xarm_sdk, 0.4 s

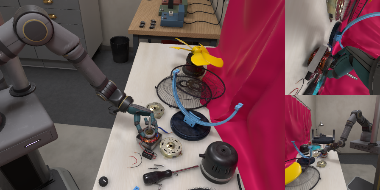R 319 458 55, 82 -22 -52, 26 97 0, 24, tips 12 12 104, 12 61 105, 5 38 52. Camera 714 119 642, -62 48 -63, 61 79 0
arm.set_servo_cartesian([319.3, 458.1, 55.3, 179.9, 58.5, 164.9])
arm.set_gripper_position(257)
arm.move_thumb(12.2, 12.4, 104.5)
arm.move_index(11.9, 60.9, 105.3)
arm.move_middle(5.4, 37.8, 52.5)

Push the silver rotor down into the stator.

arm.set_servo_cartesian([319.1, 458.5, 54.0, 180.2, 58.5, 165.2])
arm.set_gripper_position(292)
arm.move_thumb(11.8, 9.5, 104.4)
arm.move_index(11.7, 64.0, 105.3)
arm.move_middle(5.4, 37.8, 52.4)
